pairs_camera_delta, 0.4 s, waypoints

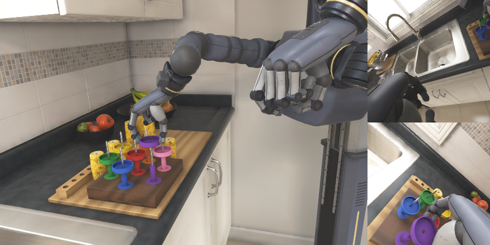R -88 41 759, 6 95 31, -95 -4 31, 49, tips 15 13 125, 24 78 125, 6 78 126, -11 43 56, -22 42 51. L 151 -7 419, 5 95 30, 99 -8 7, 6, tips 17 -32 106, 18 -63 108, 7 -43 74, -10 -40 66, -22 -39 60. Base. Camera 437, -6 -95 -31

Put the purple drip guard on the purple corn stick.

R: position x=+2 y=+40 z=+13 rotation rx=+0.1 ry=+0.4 rz=+0.6 grip=-14 thumb thumb_x=+1 thumb_y=+12 thumb_z=-1 index index_x=-1 index_y=-6 index_z=-1 middle middle_x=-1 middle_y=-6 middle_z=-1 ring ring_x=+0 ring_y=+0 ring_z=+0 little little_x=+0 little_y=+0 little_z=+0 | L: position x=+0 y=+1 z=-1 rotation rx=+0.2 ry=+0.2 rz=+0.5 grip=-1 thumb thumb_x=+0 thumb_y=+0 thumb_z=+0 index index_x=+0 index_y=+0 index_z=+0 middle middle_x=+0 middle_y=+0 middle_z=+0 ring ring_x=+0 ring_y=+0 ring_z=+0 little little_x=+0 little_y=+0 little_z=-1 | base forward=+0 left=+0 turn_left=+0.1
